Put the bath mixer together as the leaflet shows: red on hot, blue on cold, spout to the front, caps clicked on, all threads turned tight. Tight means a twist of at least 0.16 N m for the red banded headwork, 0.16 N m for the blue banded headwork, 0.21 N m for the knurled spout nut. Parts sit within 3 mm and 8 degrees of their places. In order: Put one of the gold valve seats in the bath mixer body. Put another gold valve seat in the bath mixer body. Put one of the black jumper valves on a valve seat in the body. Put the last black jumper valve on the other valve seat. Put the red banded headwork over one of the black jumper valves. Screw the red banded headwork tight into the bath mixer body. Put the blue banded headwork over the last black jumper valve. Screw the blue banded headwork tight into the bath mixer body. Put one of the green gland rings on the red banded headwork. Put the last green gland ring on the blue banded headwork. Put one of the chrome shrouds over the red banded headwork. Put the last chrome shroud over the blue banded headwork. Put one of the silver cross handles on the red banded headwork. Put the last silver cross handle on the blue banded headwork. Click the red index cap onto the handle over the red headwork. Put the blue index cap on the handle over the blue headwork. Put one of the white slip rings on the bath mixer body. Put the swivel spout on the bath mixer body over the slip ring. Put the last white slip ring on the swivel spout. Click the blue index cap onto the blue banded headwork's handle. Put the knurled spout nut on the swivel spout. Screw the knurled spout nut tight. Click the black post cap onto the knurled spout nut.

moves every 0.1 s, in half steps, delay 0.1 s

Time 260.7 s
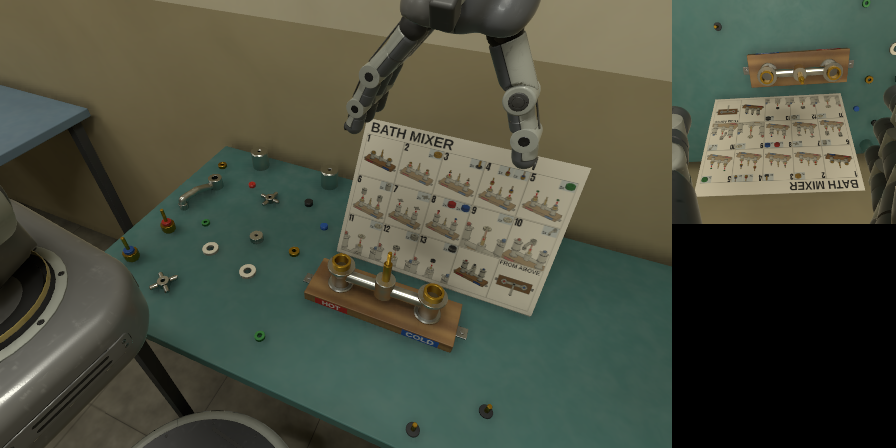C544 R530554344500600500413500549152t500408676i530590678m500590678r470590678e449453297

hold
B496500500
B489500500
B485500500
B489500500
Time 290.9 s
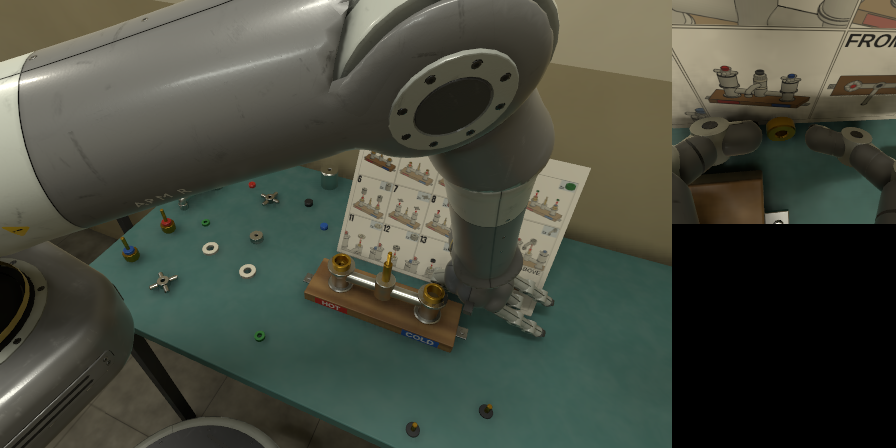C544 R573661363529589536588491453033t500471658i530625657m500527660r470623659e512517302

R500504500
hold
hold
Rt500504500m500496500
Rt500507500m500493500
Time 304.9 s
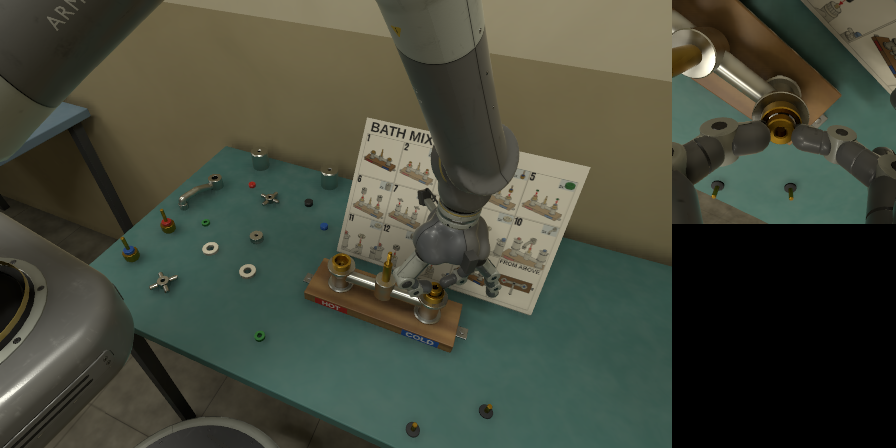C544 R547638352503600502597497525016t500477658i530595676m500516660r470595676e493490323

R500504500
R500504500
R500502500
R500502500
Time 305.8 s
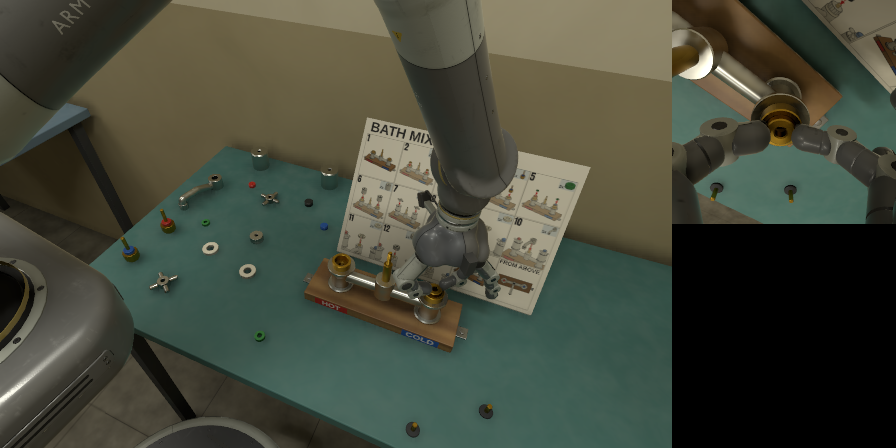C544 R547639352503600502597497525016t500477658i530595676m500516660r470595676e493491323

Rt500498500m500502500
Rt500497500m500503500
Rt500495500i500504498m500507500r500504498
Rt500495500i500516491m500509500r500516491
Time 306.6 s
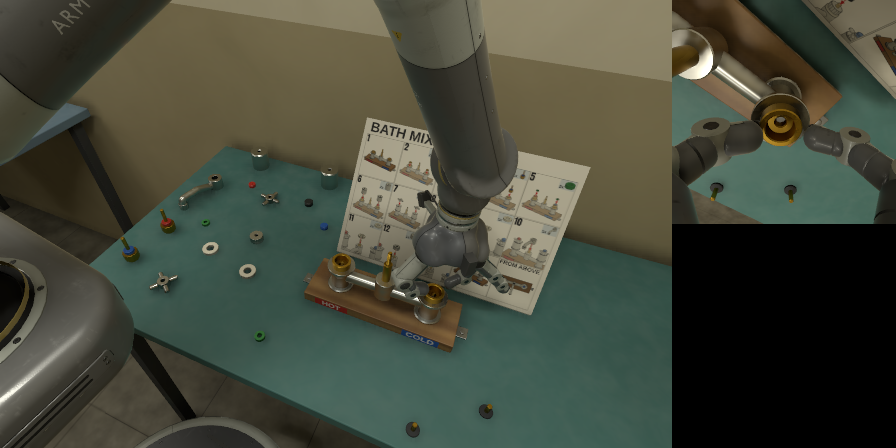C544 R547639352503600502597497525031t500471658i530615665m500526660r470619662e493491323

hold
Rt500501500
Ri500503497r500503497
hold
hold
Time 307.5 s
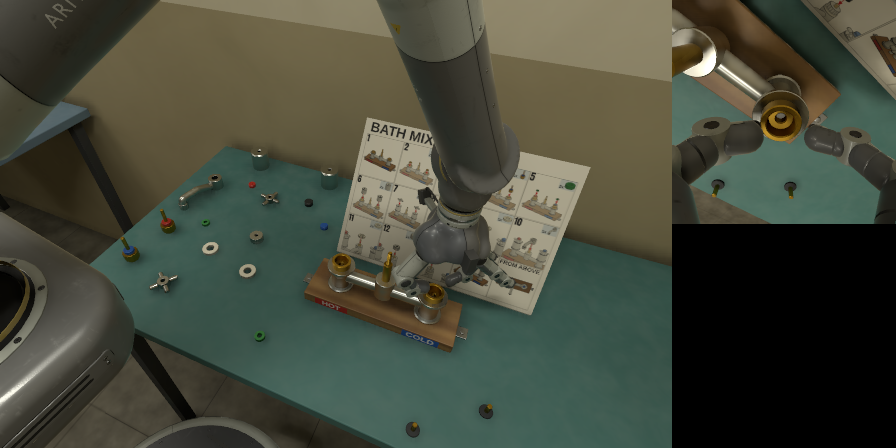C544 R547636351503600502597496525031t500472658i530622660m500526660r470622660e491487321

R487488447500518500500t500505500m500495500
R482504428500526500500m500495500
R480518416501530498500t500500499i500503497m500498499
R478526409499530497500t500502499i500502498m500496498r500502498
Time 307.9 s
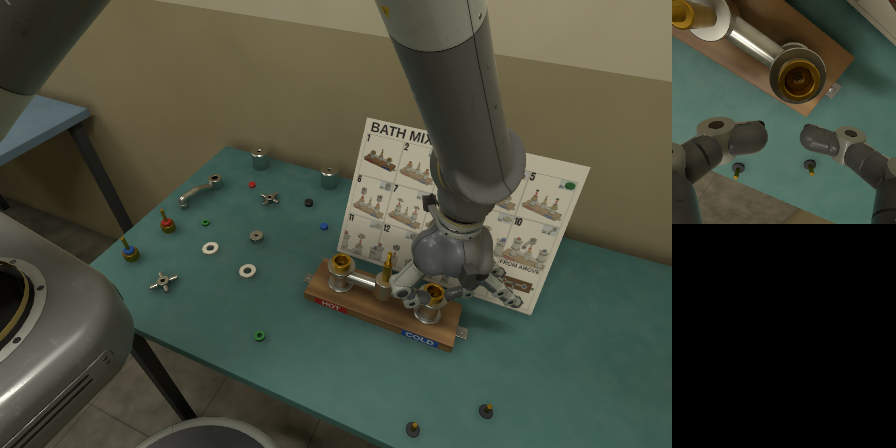C544 R543635338504600501600496509022t500476658i530621660m500522660r470621660e490483316

R477532409499530497500t500498500i500504496m500499500r500504496
R476536410499532497500t500501500i500503497m500496499r500503498
R478536411499532497500i500505496m500501501r500505496
R480536416499528497500t500502499i500504496m500498499r500503497
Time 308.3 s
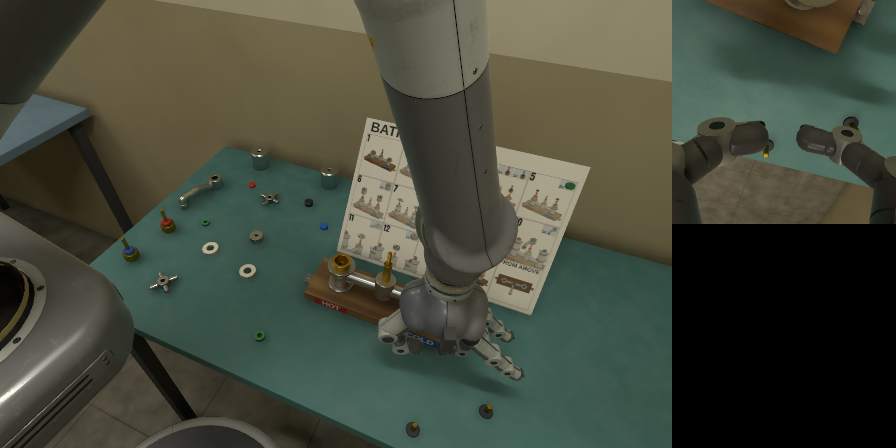C544 R538642318506600499599494484020t500476658i530620661m500519659r470621660e492484309

R482534426499524497500t500501500i500505496m500502501r500502498
R484532439498520499500i500505496r500502498
R490526461500514500500i500503497
R495520481500506500500i500503497
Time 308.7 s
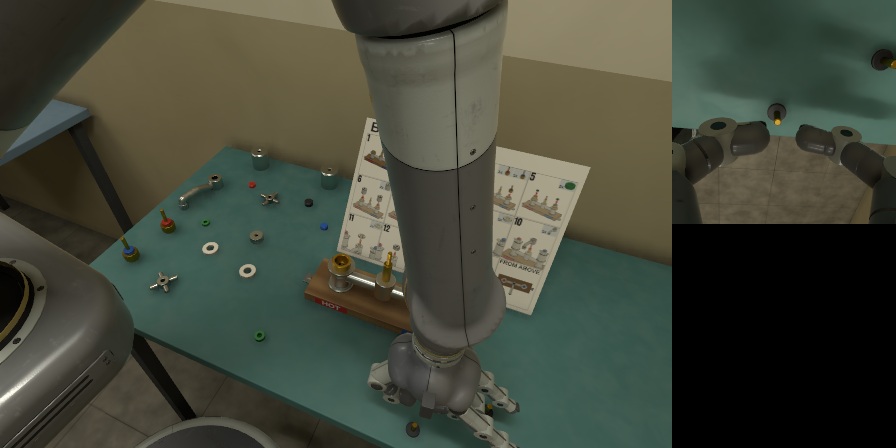C544 R534650302507600498594493467020t500477657i530623659m500520660r470622660e496488303

R499510493498502499500
R498504499
hold
hold
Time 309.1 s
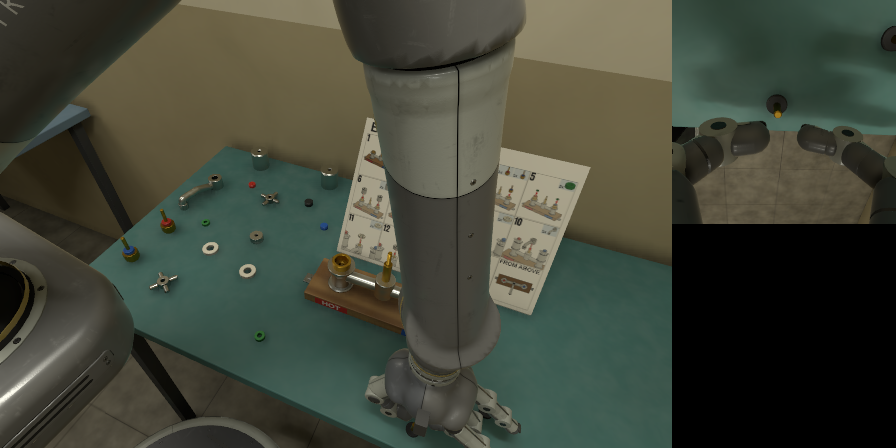C544 R534652301507600497594492466020t500477657i530624657m500520660r470623659e497489304

R500506500
R499512502
R499522502
R500528500
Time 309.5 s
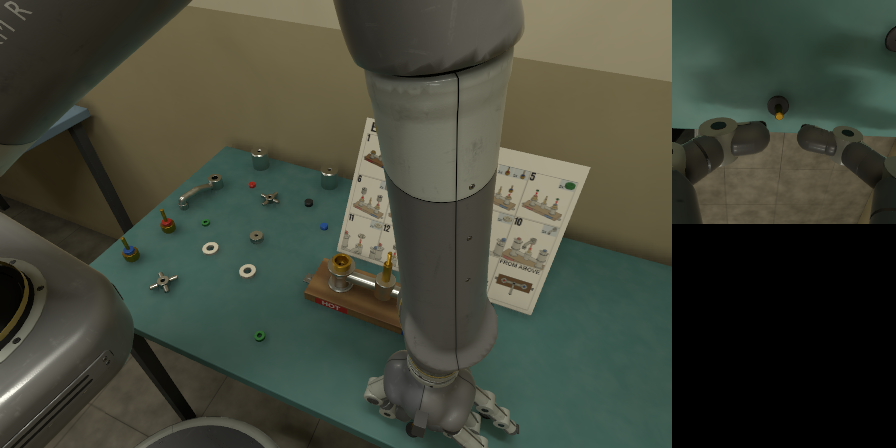C544 R534654301507600497594492466020t500477657i530625657m500520660r470623659e499491304

R500532500
R502528501
R499522502
R499514502
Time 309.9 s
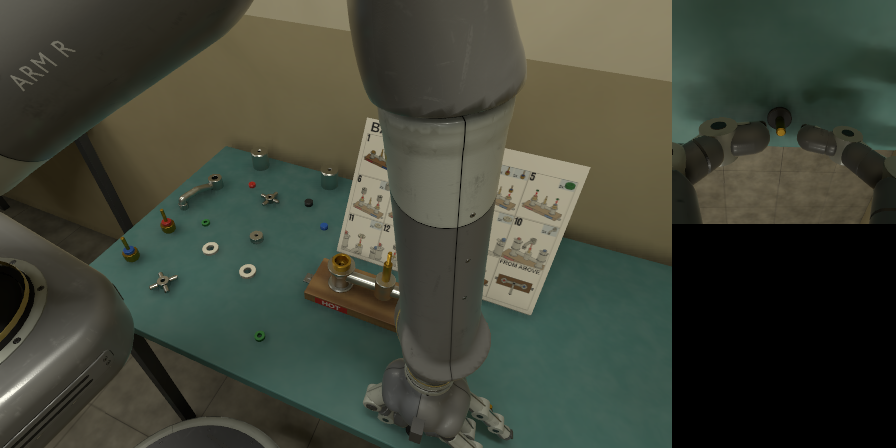C544 R534660301507600497594492466020t500477657i530625657m500520660r470623659e502497304

R498506499
hold
hold
Rt500504500m500496500r500502498
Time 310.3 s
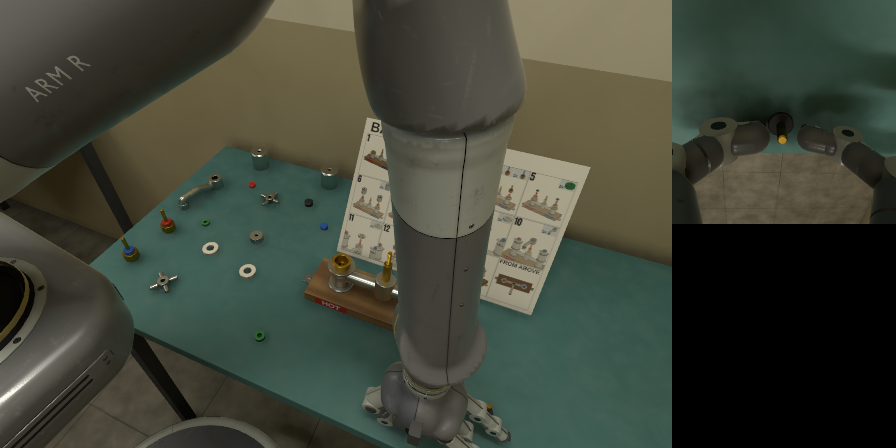C544 R534662301507600497594492466020t500477657i530625657m500520660r470623659e503497304

Rt500505500m500495500
Rm500495500
Rt500504500m500495500
Rm500495500
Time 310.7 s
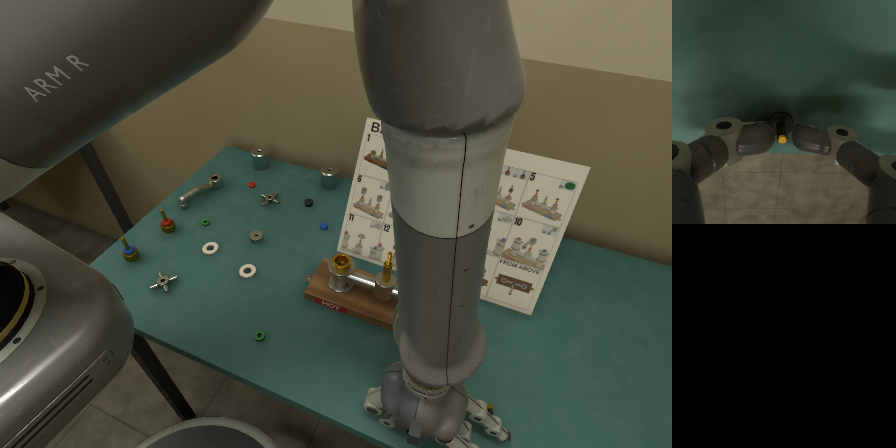C544 R534662301507600497594492466012t500481657i530625657m500516660r470622660e503497304

Rt500503500m500495500
Rt500504500m500495500
Rt500501500m500498500
Rt500500499i500499501m500498498r500502498
Rt500502498i500493506m500495496r500498501
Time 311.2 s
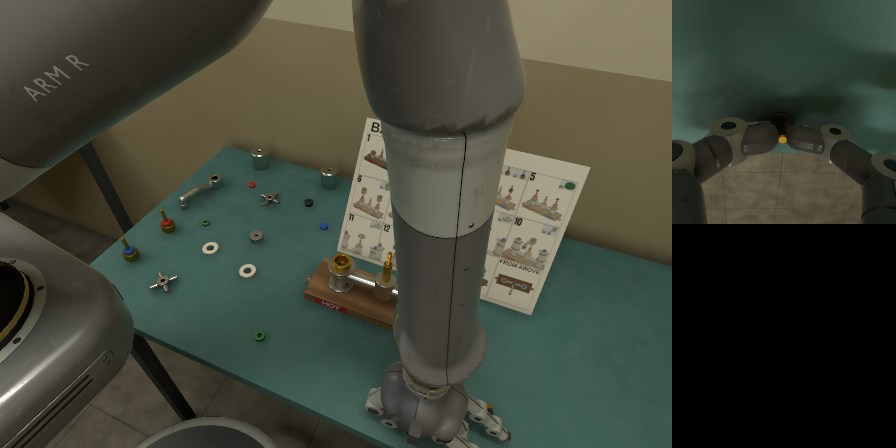C544 R534661301507600497594492466005t500483658i530625657m500512661r470622660e503497304

Rr500494505
Rt500504498i500492506m500494497r500492506
Rt500503499i500492506m500495498r500494505
Ri500492506r500495503
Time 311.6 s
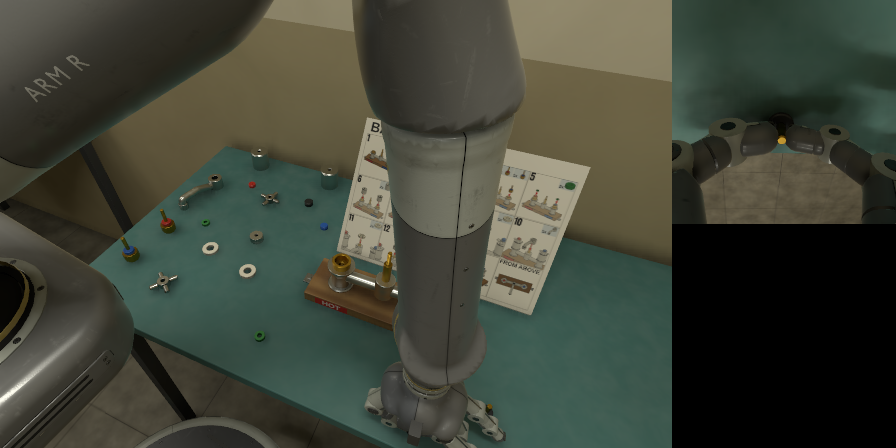C544 R534662301507600497594492466004t500483657i530618663m500511659r470614666e503497304

Ri500492505r500498501
Ri500492505r500498501
R500494500i500492505r500494503
R500488500i500492505r500494504
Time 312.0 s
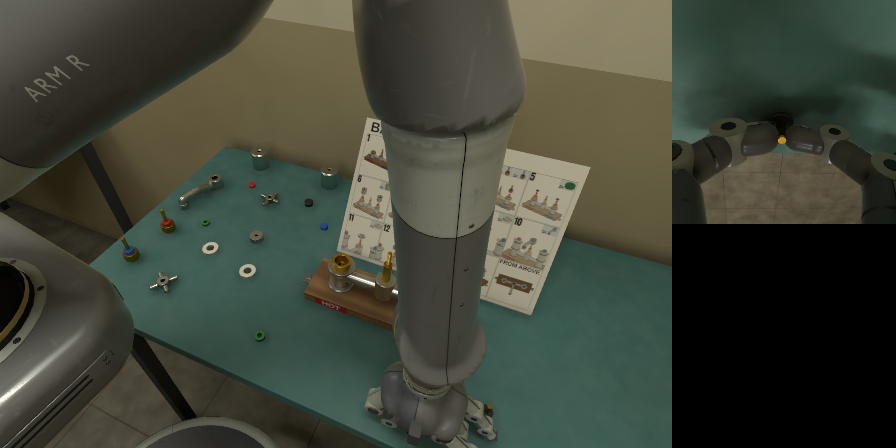C544 R534661301507600497594492466004t500484657i530607670m500511659r470608670e502497304

R500482500i500492505r500494503
R497476503i500493503r500495503
R493462512500496500500i500496502r500498501
R487450527500490500500i500497501r500497501
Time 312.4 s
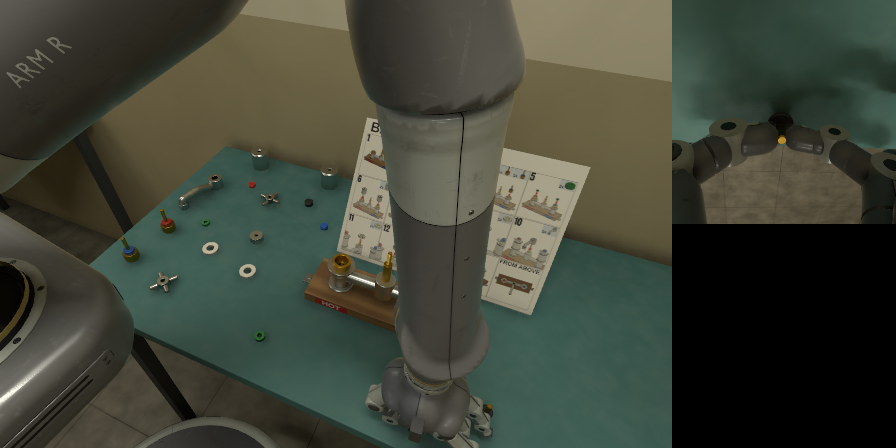C544 R534657302507600497594492466004t500484657i530598675m500511659r470601674e499492305

R479444547500484500500i500497501
R476442566500478500500
R473442578500476500500r500496501
R471446581499476502500
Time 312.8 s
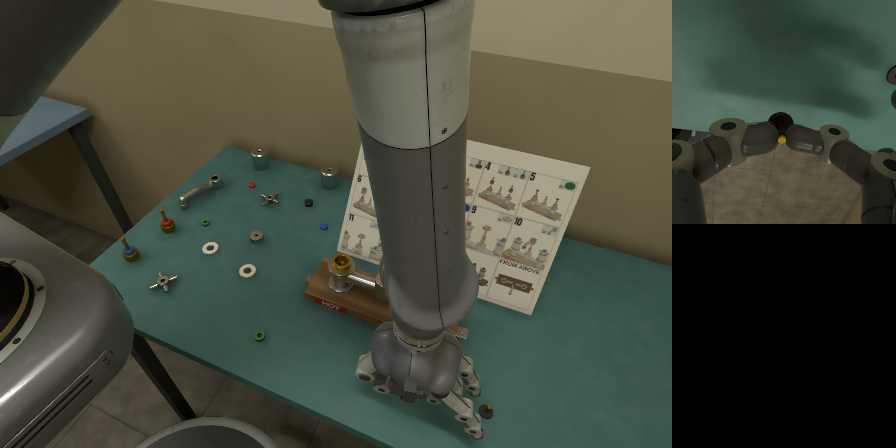C544 R529644314509600499598491480004t500484657i530594676m500511659r470598675e488481312

R475448583499474502500e452462528
R475448583499474502500e452466522
R475450583501474503500e452470524
R474452586502474501500e453472524
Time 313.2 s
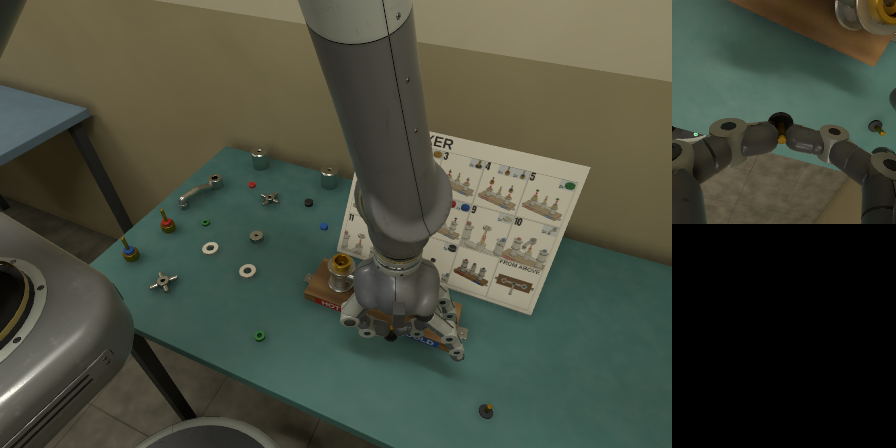C544 R524633330508600499600492497004t500484657i530594676m500511659r470595676e480474317

R471456588500476500500e457476521
R467460586499476502500e459480520
R463466586500474500500
R459478585500474500500
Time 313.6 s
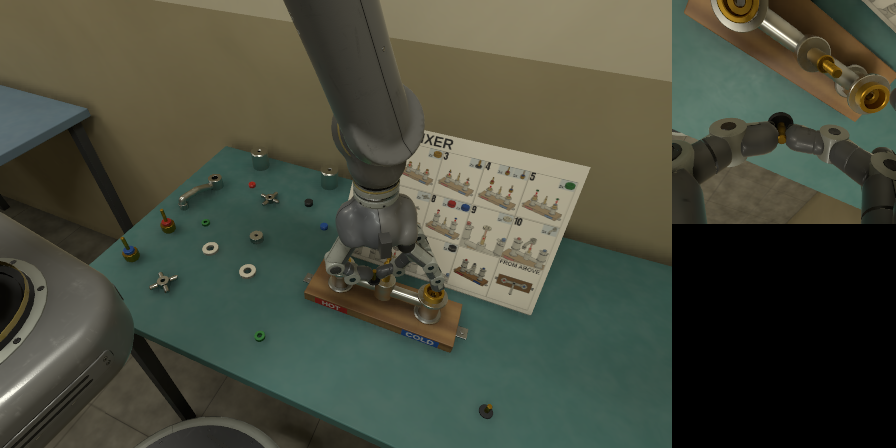C544 R516622352508600501598492519004t500484657i530594676m500511659r470595676e467468324

R460498572500478500500
R462518558501482503500
R471536540501486503500
R479548524500492500500
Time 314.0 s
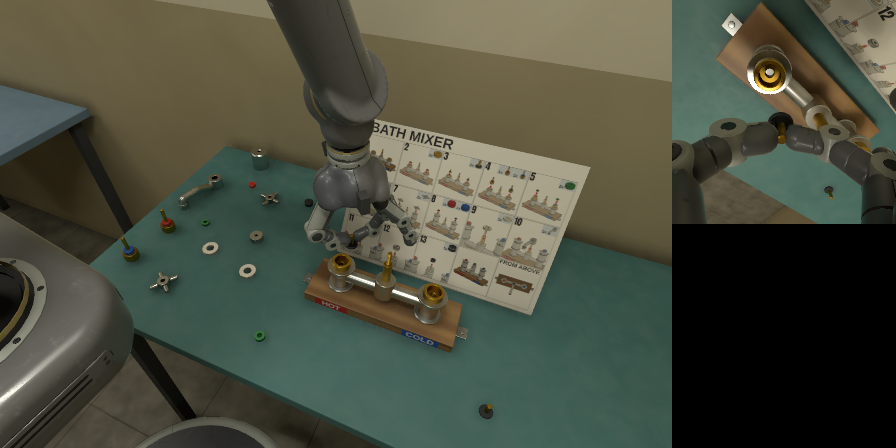C544 R508623367507600503594492535004t500484657i530594676m500511659r470595676e466470332

R487544510
R495530502
R498514499
hold
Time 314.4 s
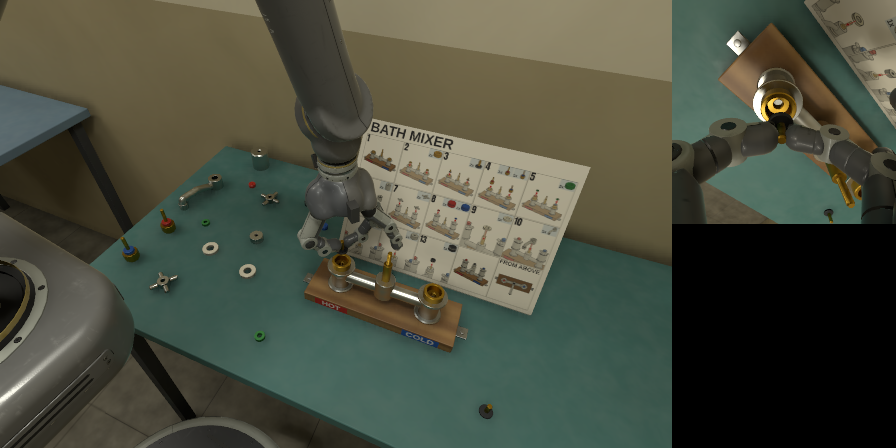C544 R505632369507600502593493537004t500484657i530594676m500511659r470595676e468475336

R500498500502498501500
hold
R501500498
hold
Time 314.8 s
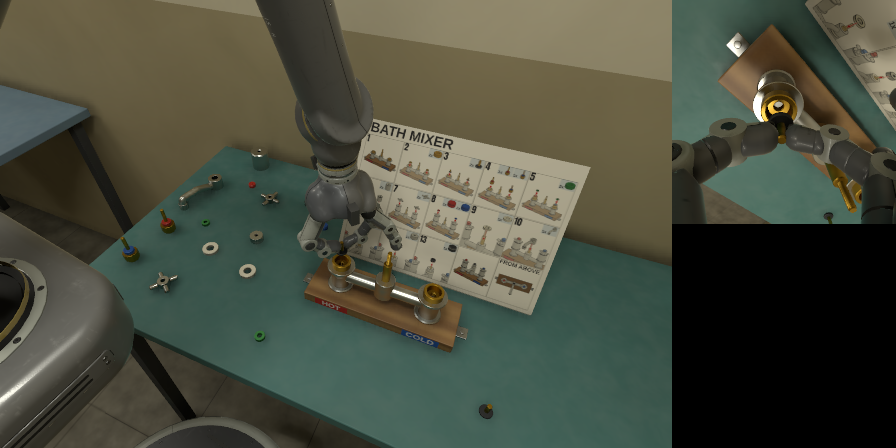C544 R505632369507600503592492537004t500484657i530594676m500511659r470595676e469475335

R500508500
R501514498
R501520498
R501524498
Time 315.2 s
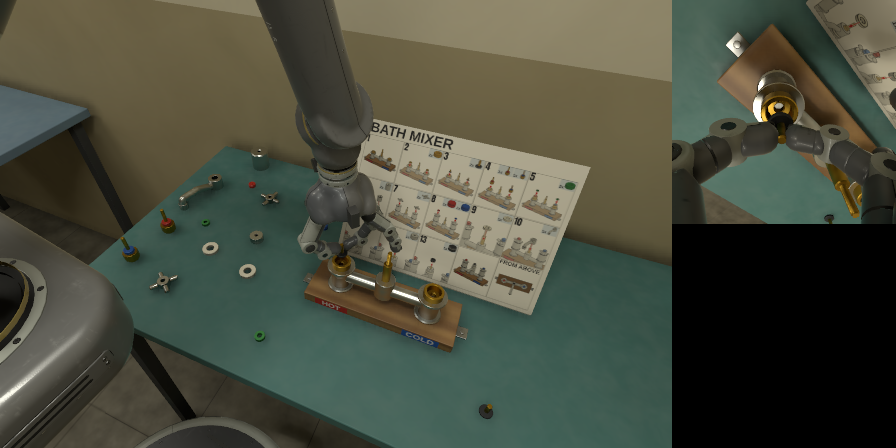C544 R505633369507600503592493537004t500484657i530594676m500511659r470595676e469476336

R500522500
R500518500
R500514500501500498500
R500512500
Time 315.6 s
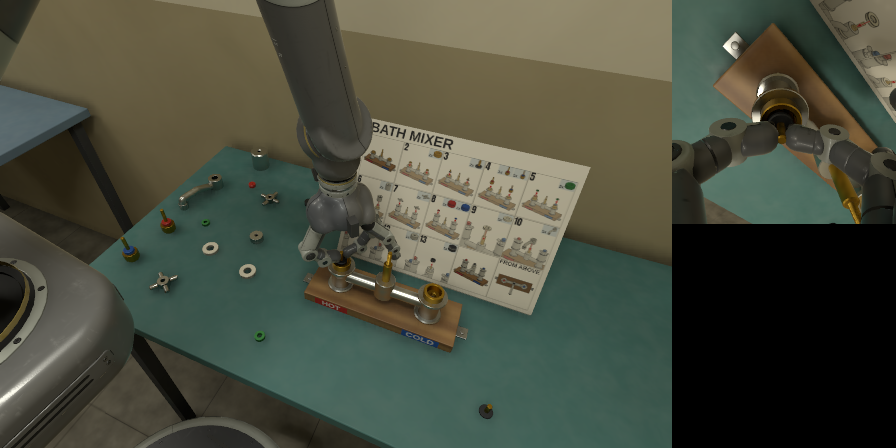C544 R506639369507600503592492537004t500484657i530594676m500511659r470595676e472479339

R500508500
hold
hold
hold
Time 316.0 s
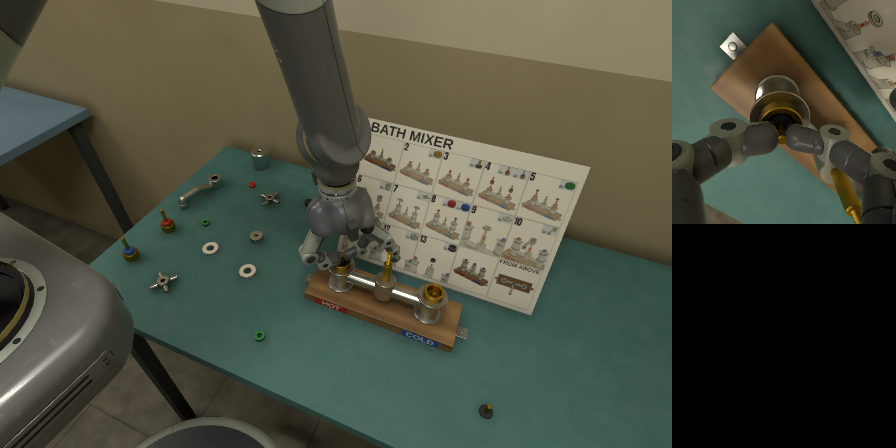C544 R506640369507600503592492537003t500484657i530594676m500511659r470595676e472480340

Rt500502499m500497499
Rt500499500m500499500
Rt500498500m500501500
Rt500497500m500503500
Rt500496500m500504499
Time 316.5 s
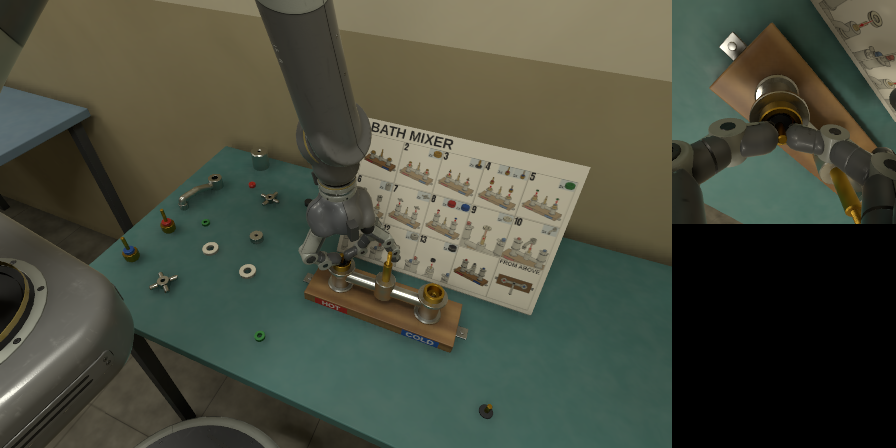C544 R506640369507600503592492537005t500483657i530594676m500511660r470595676e472480340

Rt500495501i500502499m500505500r500502499
Rm500504500
Rt500496501
Rt500496501
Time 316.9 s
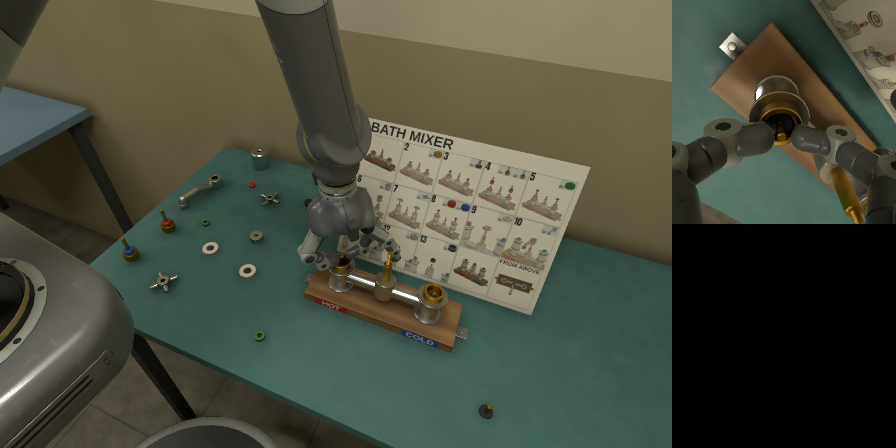C544 R506640369507600503592492537015t500479657i530596676m500517660r470596675e472480340

hold
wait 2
R500490500t500499501
R501478498
R500464496t500502501i500512494m500501500r500511494
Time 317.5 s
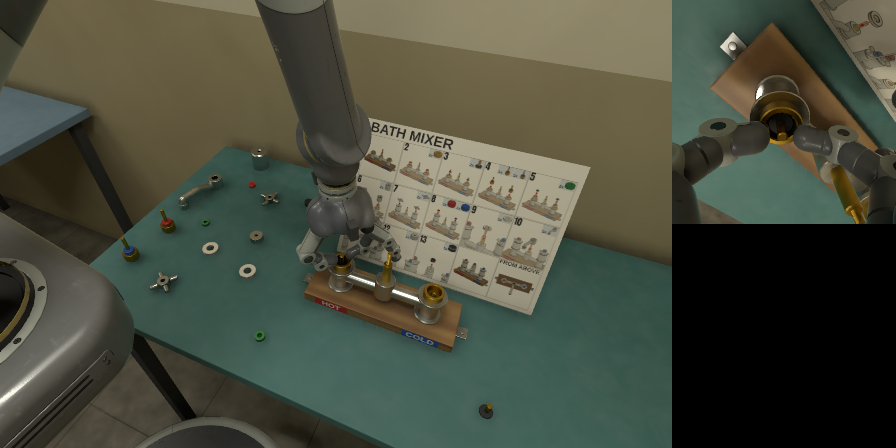C544 R506638369507600504592492537017t500476657i530596676m500517660r470596675e471478339

R497456490t500501500i500517491m500503500r500516491
R497458471i500517490r500521487
R499466448499502502500i500516489r500514491
R511478425499504502500i500513490r500510493
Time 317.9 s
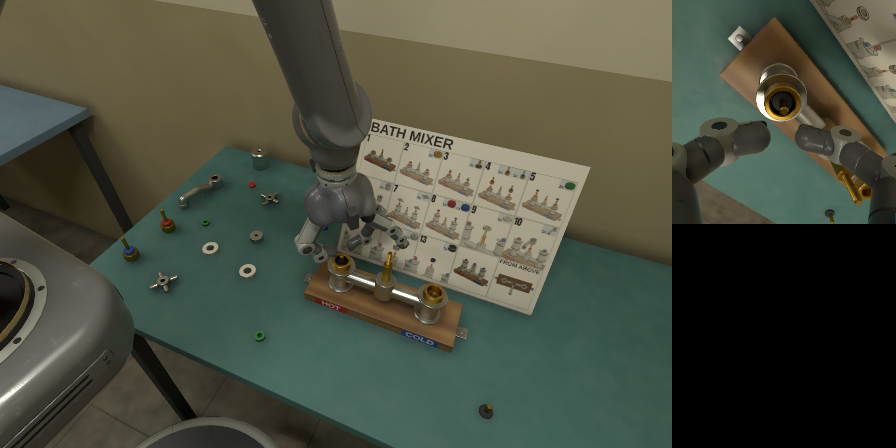C544 R505629364508600504592492537019t500477658i530612667m500520660r470614665e467471331

R523490410i500510492r500507495
R536504411500502500500r500506495
R547514416500504500500
R559522423r500502498
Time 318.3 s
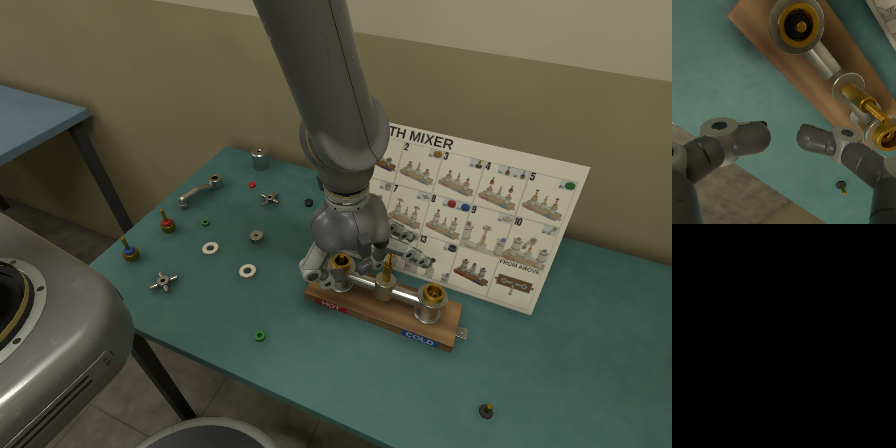C544 R511628345507600504593492535019t500477657i530624658m500520660r470623658e473470318

R568526428498504499500i500501499
R573528437498504499500
R575530442
R579532448500502500500
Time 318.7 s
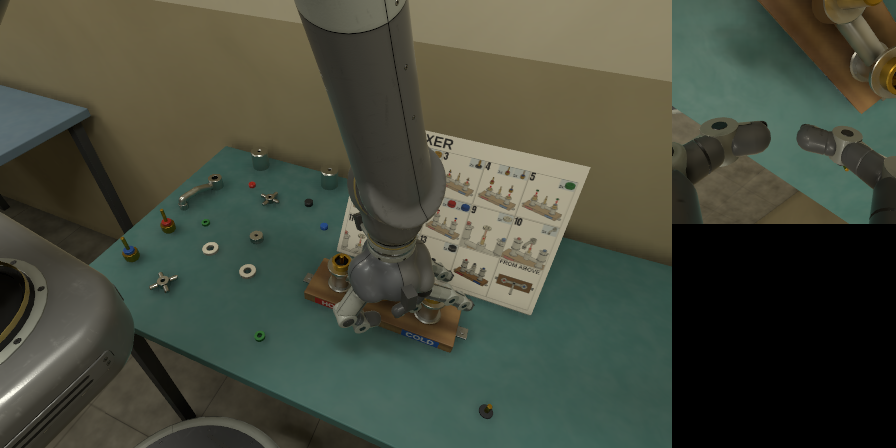C544 R524633331507600503594492533019t500477657i530624657m500520660r470624657e482475312

R582532451500504500500
R585532455
R584532458499502497500e545548462
R583532460499504497500e543550463
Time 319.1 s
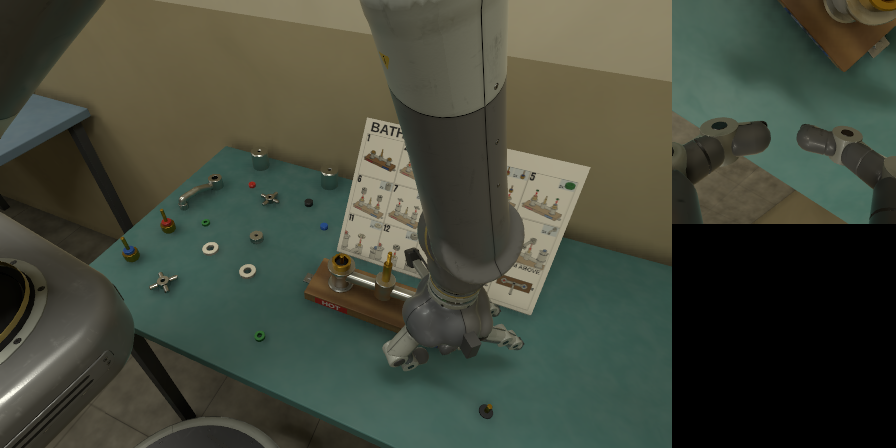C544 R543641320506600503595493531019t500477657i530625657m500520660r470624657e494485303

R580530461r500501500e538550470
R568528465e531546476
R554526474e526542483
R533522483501502498500e517530490
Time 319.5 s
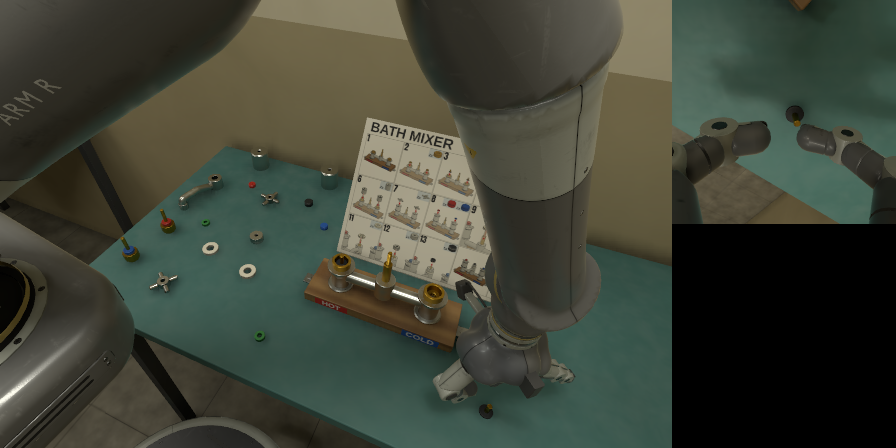C544 R560648311507600502595493530019t500477657i530625657m500520660r470625656e503496296

R516518492
R506510496
hold
hold
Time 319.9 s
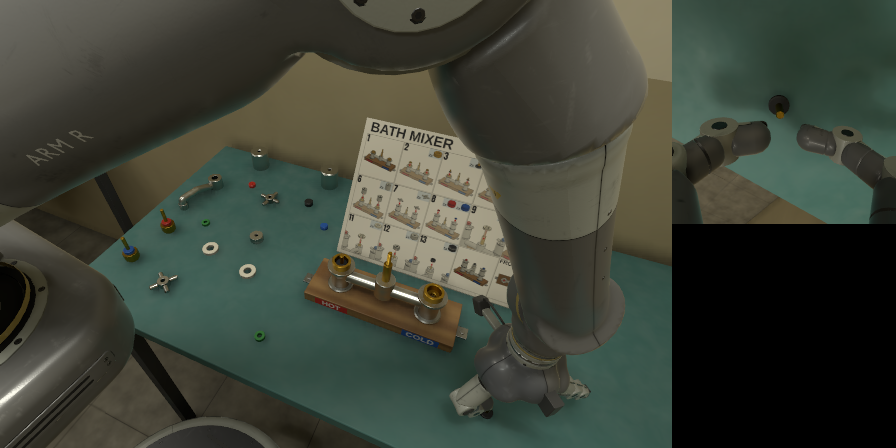C544 R565652308507600502595492529019t500477657i530625657m500520660r470625657e505501294

hold
R500506500
R500512500
R499522502
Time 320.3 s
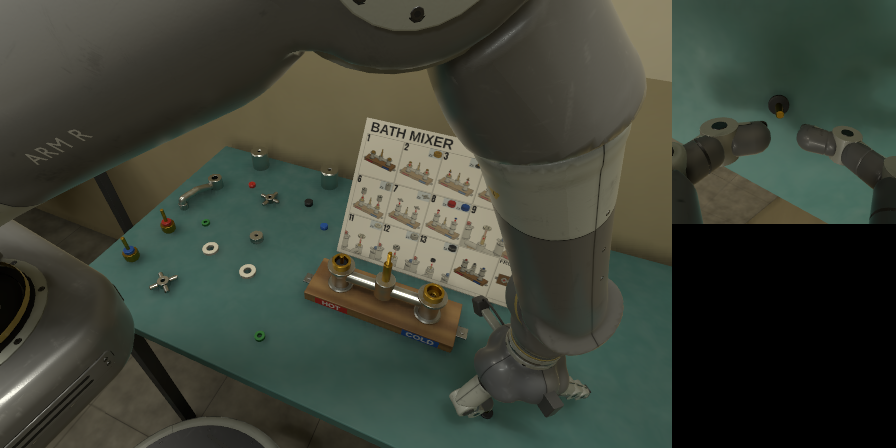C544 R565653308507600502595492529019t500477657i530625657m500520660r470625657e506502294

R499530502
R500532500
R500528500
R500522500
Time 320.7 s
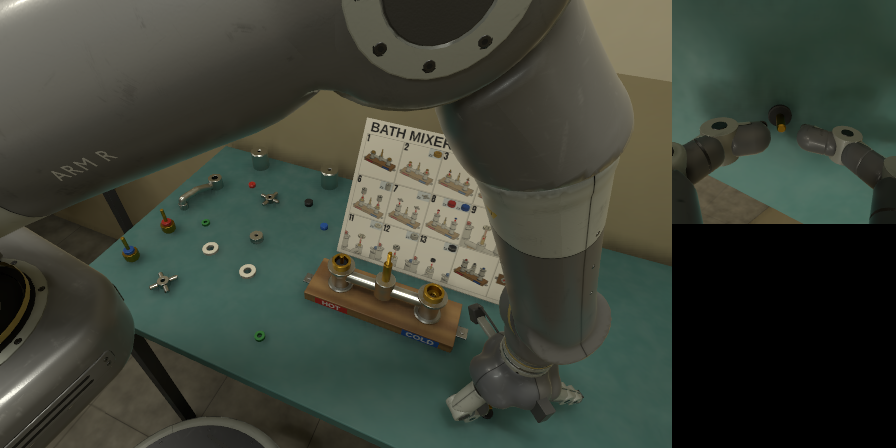C544 R565658309507600502595492529019t500477657i530625657m500520660r470625657e508506295

R500514500
R500506500
hold
hold
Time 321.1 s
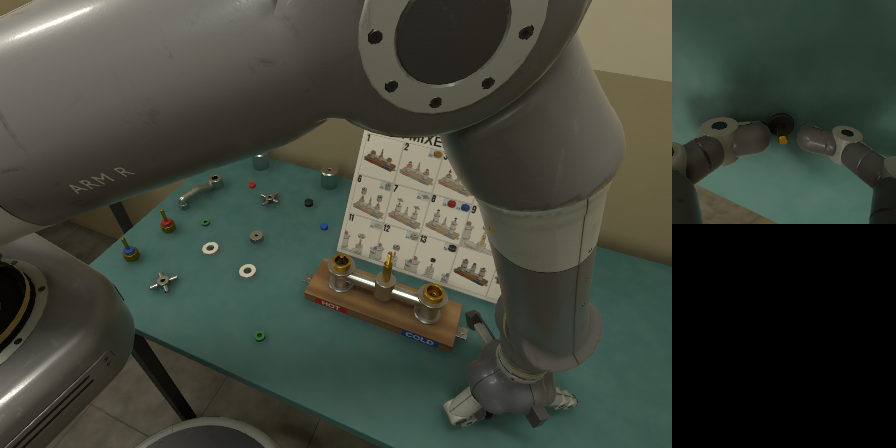C544 R565662309507600502595492529019t500477657i530625657m500520660r470625657e509509295

Rt500505500m500495500
hold
Rm500495500
Rt500504500m500495500
Rm500495500
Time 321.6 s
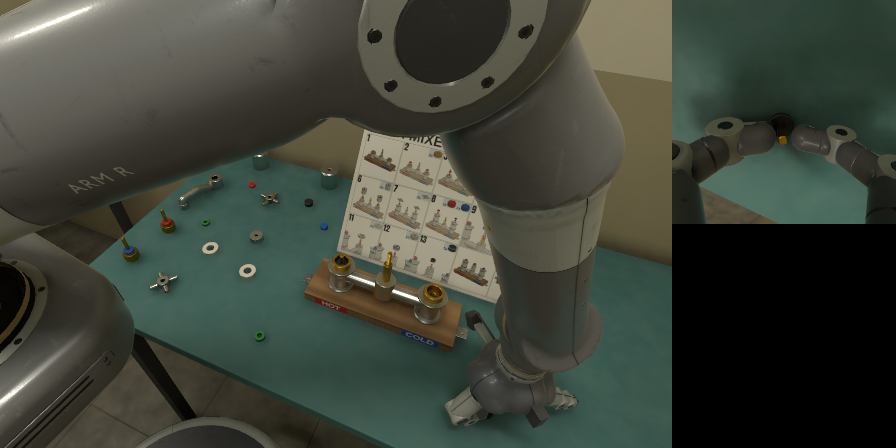C544 R565662309507600502595492529009t500482657i530625657m500515660r470625657e509509295

Rt500503500m500495500
Rt500504500m500495500
Rt500500499i500499501m500498499
Rt500501498i500494505m500496497r500496503
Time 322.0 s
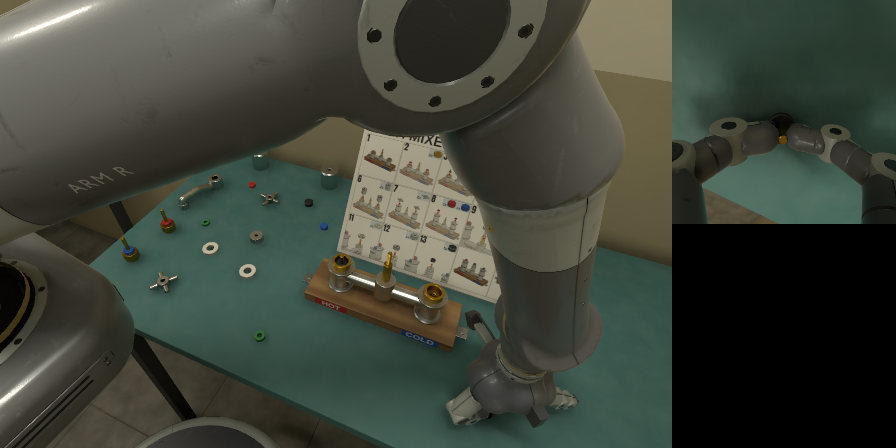C544 R565662309507600502595492529004t500484658i530625657m500512661r470625657e509509295

Rt500502498i500493506m500495496r500493506
Rt500504498i500492506m500494497r500493506
Ri500492506r500492506
Ri500492506r500492506
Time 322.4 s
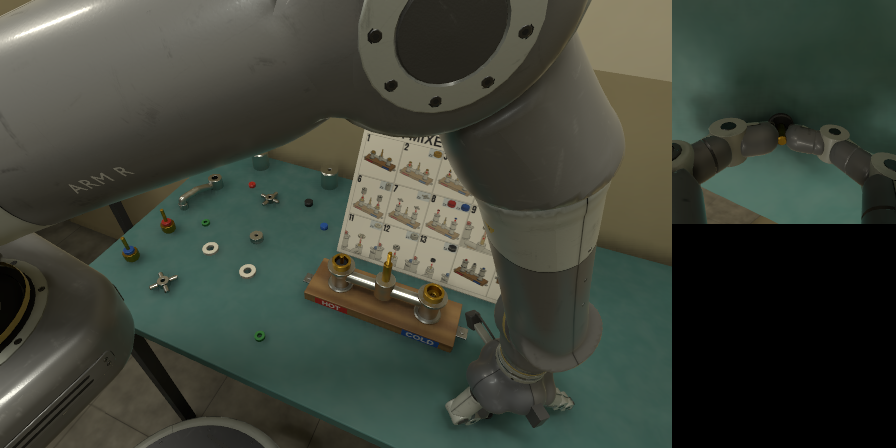C544 R565662309507600502595492529003t500484657i530616664m500511660r470617663e509509295

Ri500492505r500492506
Ri500492505r500492505
R500496500i500492505r500492505
R500492500i500492505r500493505
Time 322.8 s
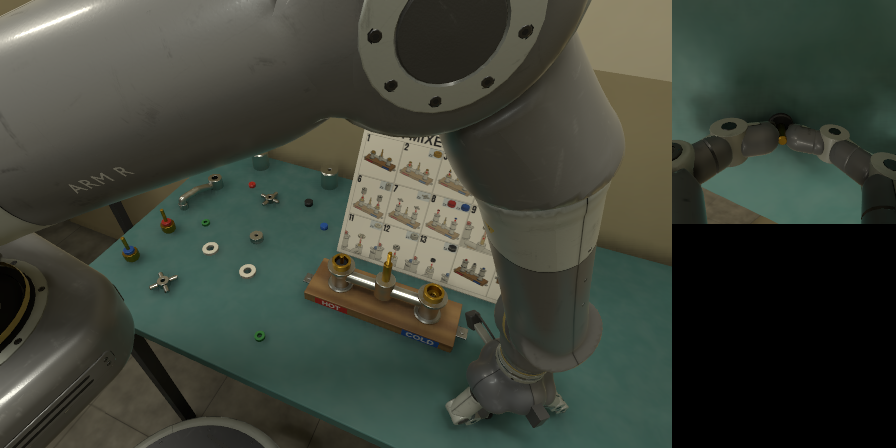C544 R565661309507600502595492529003t500484657i530606670m500511660r470607670e509509295

R500486500i500492505r500492504
R500482500i500492504r500495503
R495474507r500500499
R490466520r500498501
